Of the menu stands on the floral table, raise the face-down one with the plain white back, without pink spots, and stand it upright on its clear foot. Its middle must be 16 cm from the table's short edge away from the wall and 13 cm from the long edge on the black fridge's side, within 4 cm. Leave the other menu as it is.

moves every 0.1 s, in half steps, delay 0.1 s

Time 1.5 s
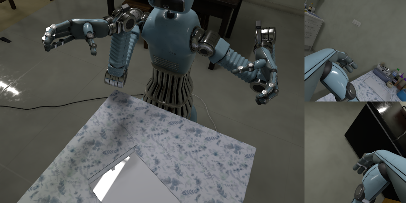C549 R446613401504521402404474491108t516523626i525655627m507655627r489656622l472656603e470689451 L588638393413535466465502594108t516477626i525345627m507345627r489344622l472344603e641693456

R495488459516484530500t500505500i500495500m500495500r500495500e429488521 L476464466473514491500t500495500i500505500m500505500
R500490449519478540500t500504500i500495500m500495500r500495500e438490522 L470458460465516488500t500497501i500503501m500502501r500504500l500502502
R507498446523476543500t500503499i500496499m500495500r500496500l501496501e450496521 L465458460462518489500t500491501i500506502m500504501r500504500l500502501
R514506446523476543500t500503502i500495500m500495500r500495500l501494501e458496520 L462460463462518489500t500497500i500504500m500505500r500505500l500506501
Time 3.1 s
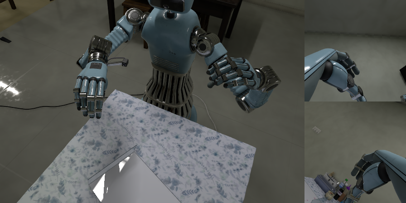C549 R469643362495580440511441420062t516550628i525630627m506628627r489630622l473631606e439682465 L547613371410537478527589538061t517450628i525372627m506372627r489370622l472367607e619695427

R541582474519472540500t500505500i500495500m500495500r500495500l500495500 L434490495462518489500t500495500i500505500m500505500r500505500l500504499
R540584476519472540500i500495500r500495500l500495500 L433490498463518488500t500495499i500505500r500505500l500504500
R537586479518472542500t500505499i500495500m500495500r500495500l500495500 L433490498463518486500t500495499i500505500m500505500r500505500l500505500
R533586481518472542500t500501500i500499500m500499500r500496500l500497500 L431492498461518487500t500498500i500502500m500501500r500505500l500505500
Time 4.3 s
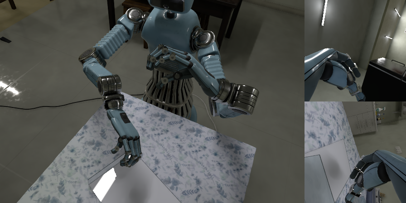C549 R483689352455578456575506434043t516559628i525619627m507619627r489620622l472623606e444674458 L509609369412543481547578459044t516441627i525381627m506380627r489380622l472377606e578675403

L500498500500500500500
hold
R498500501
L501500502
hold
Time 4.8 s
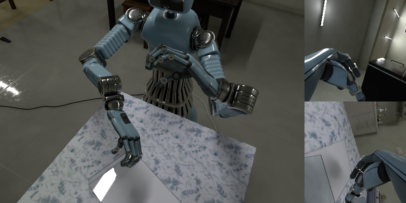C549 R483689352455578456575506434043t516559628i525619627m507619627r489620622l472623606e445674458 L509609369412543481547578459044t516441627i525381627m506380627r489380622l472377606e577675403

R499500503
hold
hold
hold
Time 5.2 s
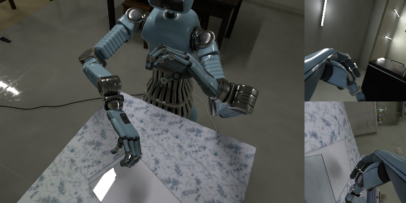C549 R483689352455578456575506434043t516559628i525619627m507619627r489620622l472623606e444674458 L509610369412543481547578459044t516441627i525381627m506380627r489380622l472377606e578675403

R491508499
R480522499
R470538499
R468548501t500504499i500495500m500495500r500495500l500495500
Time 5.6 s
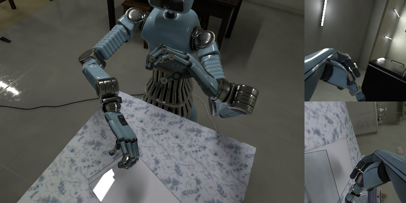C549 R480692352455578456575506434043t516559628i525619627m507619627r489620622l472623606e444675459 L509610369412543481547578459044t516441627i525381627m506380627r489380622l472377606e578675403

R474554504500498500500
R479558508t500504499i500495500m500495500r500495500l500495500 L501498502
R485560510t500505499i500495500m500495500r500495500l500495500
R489556511t500502500i500499500m500499500
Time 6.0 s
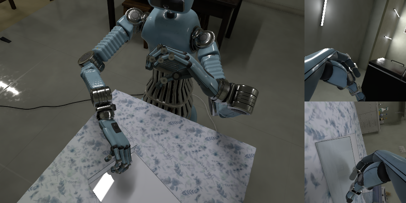C549 R475705352456578455576506435033t517564627i525614627m507614627r489615622l472617606e441682463 L509610369412543481547578459044t516441627i525381627m506380627r489380622l472377606e578675403

R494532507t500508499i500495499m500497499
R499510503t500504500i500498500m500499500
Rt500508499i500495500m500496500
Rt499499502i500496501m500495501r500495500l500495500
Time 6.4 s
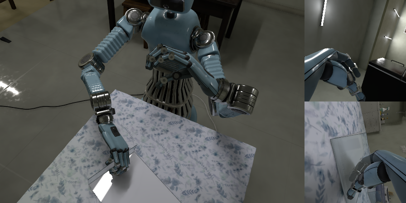C549 R474711353456578455576506435023t517571626i525609627m507611627r489611622l472614606e441687465 L509609369412543481547578459044t516441627i525381627m506380627r489380622l472377606e578675403

R500498500t499502500i500495500m500495500
Ri500495500m500495500r500495500l500495500
Rt500502499i500495500m500495500r500495500l500495500
Ri500496500m500495500r500495500l500495500
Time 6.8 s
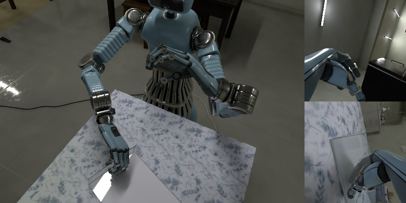C549 R474711353456578455576506435014t516573627i525603627m506604627r489606622l472608606e441686465 L509609369412543481547578459044t516441627i525381627m506380627r489380622l472377606e578675403

Ri500496500m500495500r500495500l500495500
Rt500505499i500495500m500495500r500495500l500495500
Rt500505500m500495500r500495500l500495500
Ri500496500m500495500r500495500l500495500
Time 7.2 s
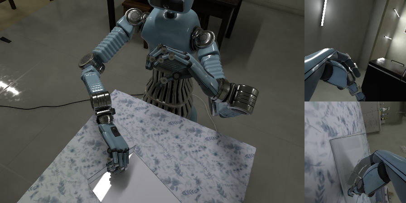C549 R474711353456578455575506435004t516577626i525597627m506598627r489599622l472602606e441686465 L509609369412543481547578459044t516441627i525381627m506380627r489380622l472377606e578675403

Rt500493502i500501500m500501500r500494500l500494500
Rt500499500i499497499m500500499
Rt501507497i499494498m500498499l501499500
Rt502519491i498487496m499491498r500501500l501500500
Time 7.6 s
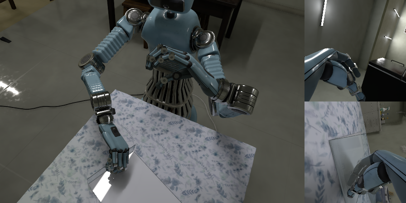C549 R474711353456578455576506435003t516575627i524594627m506596627r489593622l472596606e441686465 L509609369412543481547578459044t516441627i525381627m506380627r489380622l472377606e578675403

Rt501515494i499490498r500498499l500499500
Rt501515494i498490497m500493499
Rt501510497i498492498m500496499
Rt501512497i498492498m500495499l500498499
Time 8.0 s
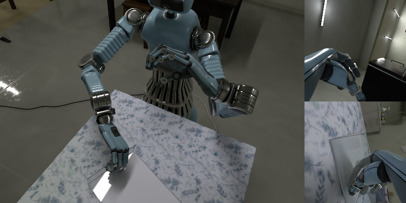C549 R474711353456578455576506435000t516579624i524591626m506591627r489593622l472596606e441686465 L509609369412543481547578459044t516441627i525381627m506380627r489380622l472377606e578675403

Rt502515495i498491497
Rt502517494i498489496m500495498r500497499l500498499
hold
R500496500t502516494
Ri497490496m499495498l501498500
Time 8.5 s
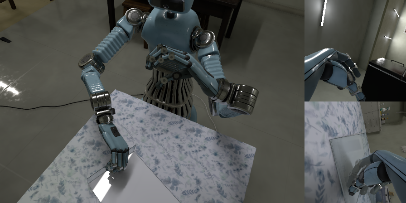C549 R474711353456578456576506435000t517579624i525590626m507591626r489592622l472595606e441686465 L509609369412543481547578459044t516441627i525381627m506380627r489380622l472377606e578675403

hold
hold
hold
R500480504493498494500
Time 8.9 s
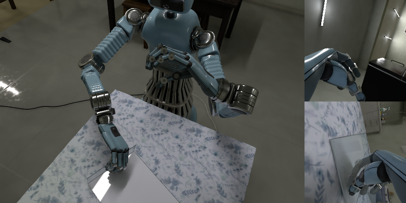C549 R474711353456578456576506435000t517578624i525590626m506591626r489592622l473595606e441686465 L509609369412543481547578459044t516441627i525381627m506380627r489380622l472377606e578675403

R497462508489494487500
R490444519484490480500
R485434529480486476500
R478432538479486474500
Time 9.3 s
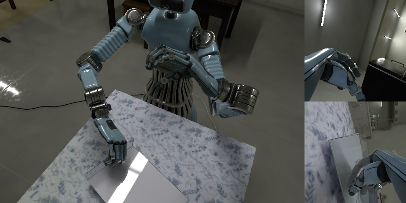C549 R473702356466578447579493439000t516578624i525589626m506590626r489592622l473595606e437687468 L509610369412543481547578459044t516441627i525381627m506380627r489380622l472377606e578675403

R473434547479486472500
R469438554479486472500
R468442561479486474500
R465448567479486474500
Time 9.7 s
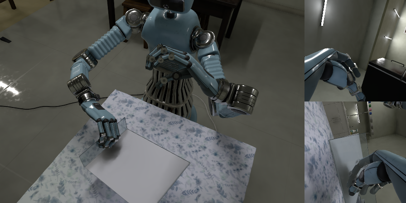C549 R468688366488573433581468451000t517578624i525589626m506591626r489592622l473595606e430691479 L509610369412543482547578459044t516441627i525381627m506380627r489380622l472377606e578675403

R464454569479486472500
R461460573479486472500
R462464574479486472500
R464470574479486474500
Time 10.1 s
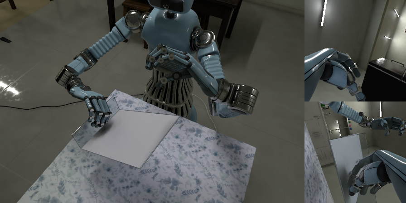C549 R460678381508562422577447466000t517578624i525589626m506590626r489592622l473595606e427700491 L509610369412543482547578459044t516441627i525381627m506380627r489380622l472377606e578675403

R464478569479486474500
R468488561482486475500e517540528
R474494549485488478500
R481496535487492483500
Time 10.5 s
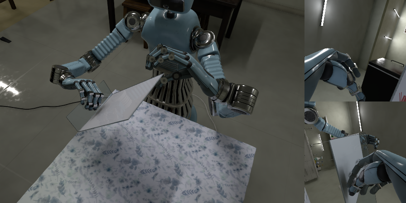C549 R454673394526547416569430482000t517578624i525589626m506591626r489592622l473595606e430710500 L509610369412543481547578459044t516441627i525381627m506380627r489380622l472377606e578675403

R488498524491494488500
R494500513
Rt502516495i497490495m500495497l499498499
hold
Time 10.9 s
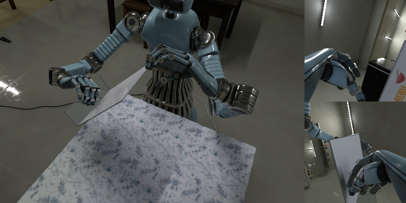C549 R452673399531541415565425488000t517578624i525589626m506590626r489592622l473595606e432713501 L509609369412543481547578459044t516441627i525381627m506380627r489380622l472377606e578675403

hold
R501498502499500496500
Rm500495498l500497500
L496504506
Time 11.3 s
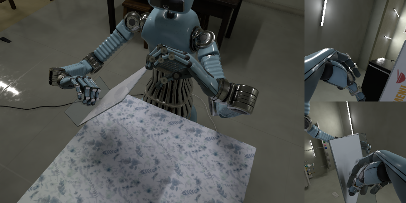C549 R452673399532541415564424488000t517578624i525589626m506590626r489592622l472595606e432714501 L509609369412543481547578459044t516441627i525381627m506380627r489380622l472377606e578675403

L487516516498500501500
L478530526
L467540532496498501500
L463548533t500498500i500501500m500501500r500504500l500504500
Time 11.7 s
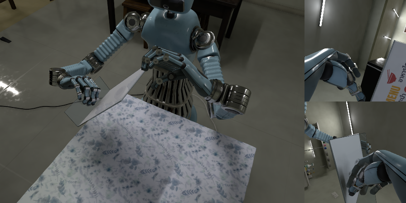C549 R452673399532541415564424488000t517578624i525589626m507590626r489592622l472595606e432714501 L505614373412543480547578459044t516441627i525381627m506380627r489380622l472377606e577680404

R501498502 L460552530497500503500t500492500i500505500m500503500
L458554525t500495499m500505500r500505500l500505500
Rt501516495i496490496l500497499 L457554523t500497499i500505500m500505500r500505500l500505500
L468540518t500497499i500504500m500505500l500504500
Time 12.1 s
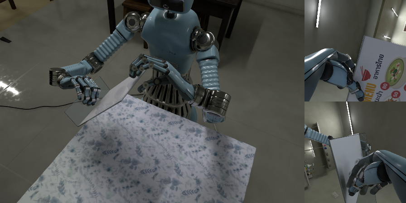C549 R452673399532541415564425488000t517578624i525589626m507590626r489592622l472595606e432714501 L496626379411541479546578457034t516436627i525385627m506384627r489385622l472382606e574692408

L486518509t500498500i500501500m500501500
Lt500491499i500505500m500503500
Lt500491499i500506500r500505500l500505500
Lt500492499m500504500r500506500l500506500
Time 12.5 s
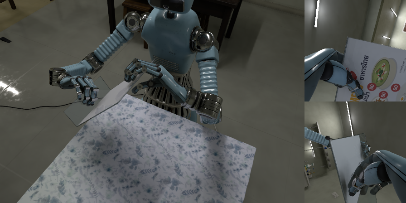C549 R452673399532541414565425488000t516578624i522590626m507590626r489592622l472594606e432714501 L493630381411541479546578457024t516430626i525390627m506388627r489388622l472386606e573697410

Lt500498500r500506500l500506500
Lt500501502r500504500
Ll500502500
Lt500501501m500501500
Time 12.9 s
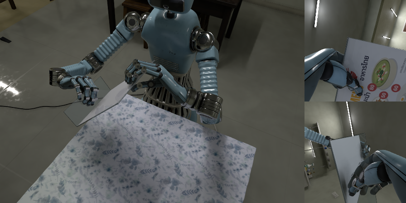C549 R452673399532541415565425488000t516578624i522590626m507590626r489592622l472594606e432714501 L493630381411541479546578457016t516425627i525394627m506391627r489395622l472392606e573697410

Lt500499499i500505500m500505500r500502500l500502500
Lt500496498m500506500r500506500l500506500
Lt500496498i500505500
Lt500497498
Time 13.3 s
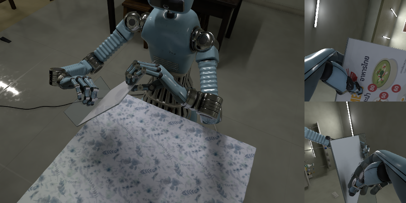C549 R452673399532541415565425488000t516577624i522589626m507590626r489592622l472595606e432714501 L493630381411541479546578457009t516423626i525398627m506396627r489399622l472397606e573697410

Lt500497499i500502499m500501499
Lt500497499i500502499m500501499
Lt500496500m500502500r500501500
Lt500496499i500502500
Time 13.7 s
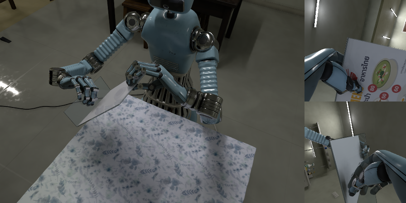C549 R452673399532541415565425488000t516577624i522589626m507590626r489592622l472595606e432714501 L493630381411541479546578457004t516420625i525401626m506398626r489401622l472398606e573697410

hold
Lt501495498i499502500m500502500
hold
Lt501495498i500503499
Lt501494498
hold
Lt500493497m500501499r500502499
Li499503499
Lt501492497i499504499
Lm500501500
Lt501491497
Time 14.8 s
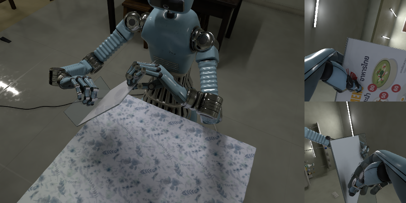C549 R452673399532541415565425488000t516577624i522589626m507590626r489592622l472595606e432714501 L493630381411541479546578457000t516418625i524403626m506401626r489401622l472397606e573696410

Rt502515495i500490495m499495497r500498499l501497499 Lt501491496i499505499l500502500
Lt501489496i499507499m500503500
Lt501488495m500504499
R501498502500500500500t500505501i499494498m499497499r500499500l500498500 Li499507498
Rt500502500i499499500m500499500r500500501l499500500 Lt501487494i499508498m500504499l501503499
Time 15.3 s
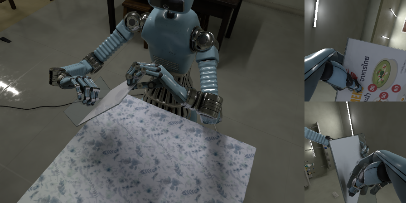C549 R452673399532541415565425488000t516577624i524589626m507590626r489591621l473594606e432714501 L493630381411541479546578457000t516418625i524403627m506402627r489401622l472397607e573696410

Rt500499499i499502500m500502500r500502500l500502500 Lt501486494
Rt500498499i499504500m501504500r500504500l500504500
Rt500494501i500511500m501511500r500511500l500506500 Lt502485493i498509497r500503499l500502500
Rt500489502i500516501m500515501r500512501l499515500 Lt502484493
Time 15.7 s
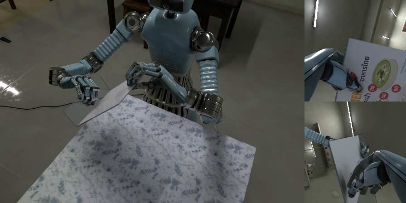C549 R452673399532541415565425487001t516574625i523591626m507592626r489593622l473596606e432714502 L493630380411541479546578457000t516418625i525404627m506403627r489401622l472398606e573696410

Rt500490502i501513501m500513501r500512500l500512500
Rt500497501l500509500
R497496503t500492501i501511500m500512500r500512500l500511500 L501498504499500498500
R489484506t500493499i501511500m499511500r500512500l500511500 L499498513496498491500t502484492i499510496m500505498
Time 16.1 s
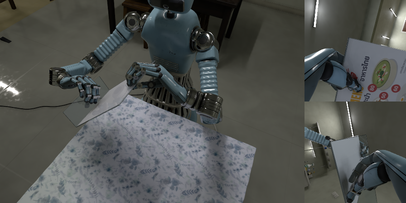C549 R452673399532541415565425488025t516565628i524607627m507607627r489608622l472610606e432714501 L493630380411541479546578457000t516417625i524403627m506403627r489401622l472398606e573696410

R479470512t500498499i500504500m499504500r500504500l500504500 L495498527494494483500
R465460520501500502500t500494500i500507500m500507500r500507500l500507500 L495502543491492478500
R454460526504504505500t500494499i500505500m500505500r500504500l500505500 L494512552489492472500e547472493
R449468528509508507500t501495499i500509500m500508500r500508500l500508500 L493520556490494469500
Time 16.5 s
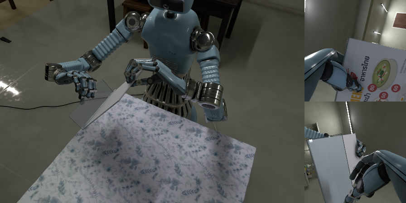C549 R447668401532542415565425488042t515558629i525616627m506617627r489617622l472620606e429710502 L492631386418551474557569456000t516417625i524404626m507403627r489401622l472398606e578693408

R444478528512508508500t501500499i500503500m500503500r500503500l500503500e463460533 L493524556491494471500
R440490529512508508500t500497500i500506500m500506500r500506500l500506500e468462534 L491528555489492472500
R442498528511508507500t500495500i500505500m500506500r500506500l500505500e475470529 L490532553489492470500
R449502524508506505500i500505500e483478522 L493532548490494469500
